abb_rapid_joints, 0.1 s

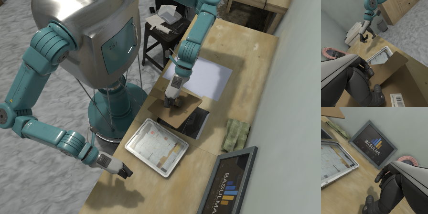R joints -16 47 22 124 47 -48 7, 452 -398 75, 29 4 -96, 95 12 29, 25, tips 16 16 108, 17 69 108, 6 44 75. L joints 88 20 -86 101 78 -54 -1, 450 -61 122, 0 -1 -100, -16 99 -1, 16, tips 17 -25 107, 17 -68 108, 6 -43 67. Torso joints 234. Camera 683 -482 942, -27 40 -88, 83 56 -1
T_ROB_R: MoveAbsJ [-15.6,46.9,21.7,124.4,46.9,-47.9,6.5], vmax, fine, tool0;
T_ROB_R: g_MoveTo 25.4;
T_ROB_R: Set_thumb [16.4,16.0,107.8];
T_ROB_R: Set_index [17.3,69.2,107.7];
T_ROB_R: Set_middle [6.2,43.7,74.6];
T_ROB_L: MoveAbsJ [87.6,19.8,-86.4,100.8,77.6,-53.9,-0.6], vmax, fine, tool0;
T_ROB_L: g_MoveTo 15.9;
T_ROB_L: Set_thumb [16.7,-24.7,106.6];
T_ROB_L: Set_index [17.1,-67.6,107.7];
T_ROB_L: Set_middle [6.1,-43.5,67.4];
Set_torso [234.5];

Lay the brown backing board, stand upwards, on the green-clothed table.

T_ROB_R: MoveAbsJ [-15.6,46.9,21.6,124.4,46.7,-47.9,6.5], vmax, fine, tool0;
T_ROB_R: g_MoveTo 14.2;
T_ROB_R: Set_thumb [17.4,27.0,106.8];
T_ROB_R: Set_index [17.3,65.2,107.7];
T_ROB_R: Set_middle [6.1,43.3,74.2];
T_ROB_L: MoveAbsJ [87.1,29.7,-85.5,107.8,82.8,-54.2,-8.6], vmax, fine, tool0;
T_ROB_L: g_MoveTo 12.8;
T_ROB_L: Set_thumb [16.6,-26.0,105.7];
T_ROB_L: Set_index [17.3,-64.0,106.2];
T_ROB_L: Set_middle [6.0,-43.5,67.3];
